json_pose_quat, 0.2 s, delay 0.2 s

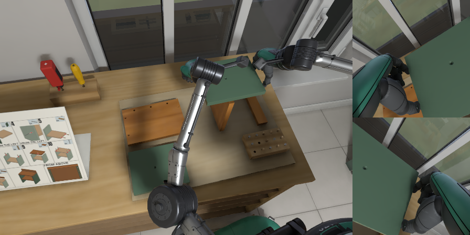R 585 -120 247, 0 -1 -100, 99 -17 0, 42, tips 10 8 124, 12 85 125, 7 44 71, -10 40 64, -21 40 58. L 628 80 245, -1 -9 -100, -99 13 0, 41, tips 9 -9 124, 12 -88 125, 6 -44 72, -10 -40 64, -21 -39 58. Base. Camera 206 350 880, 46 -20 -87, -39 -92 1
{"right": {"position": [0.585, -0.120, 0.247], "rotation": [0.004, 0.765, 0.644, -0.003], "gripper": 0.042, "thumb": [0.010, 0.008, 0.124], "index": [0.012, 0.085, 0.125], "middle": [0.007, 0.044, 0.071], "ring": [-0.010, 0.040, 0.064], "little": [-0.021, 0.040, 0.058]}, "left": {"position": [0.628, 0.080, 0.245], "rotation": [0.037, 0.657, -0.752, 0.031], "gripper": 0.041, "thumb": [0.009, -0.009, 0.124], "index": [0.012, -0.088, 0.125], "middle": [0.006, -0.044, 0.072], "ring": [-0.010, -0.040, 0.064], "little": [-0.021, -0.039, 0.058]}, "base": [0.000, 0.000, 0.000]}

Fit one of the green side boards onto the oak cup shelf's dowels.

{"right": {"position": [0.583, -0.122, 0.247], "rotation": [0.002, 0.761, 0.649, -0.002], "gripper": 0.037, "thumb": [0.015, 0.010, 0.124], "index": [0.016, 0.083, 0.125], "middle": [0.007, 0.044, 0.067], "ring": [-0.010, 0.041, 0.059], "little": [-0.021, 0.041, 0.054]}, "left": {"position": [0.627, 0.083, 0.244], "rotation": [0.038, 0.653, -0.756, 0.033], "gripper": 0.024, "thumb": [0.016, -0.018, 0.124], "index": [0.016, -0.076, 0.125], "middle": [0.007, -0.044, 0.067], "ring": [-0.010, -0.041, 0.060], "little": [-0.020, -0.041, 0.055]}}
